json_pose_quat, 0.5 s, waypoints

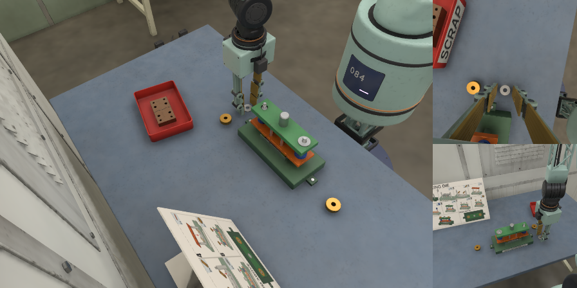R 467 -165 25, 0 0 -100, -100 1 0, 46. Base. Camera 929 376 790, -31 -50 -81, -81 59 -6
{"arm": {"position": [0.467, -0.165, 0.025], "rotation": [0.001, -0.704, 0.710, 0.000], "gripper": 0.046}, "base": [0.000, 0.000, 0.000]}

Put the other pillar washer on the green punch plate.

{"arm": {"position": [0.467, -0.165, 0.023], "gripper": 0.022}}
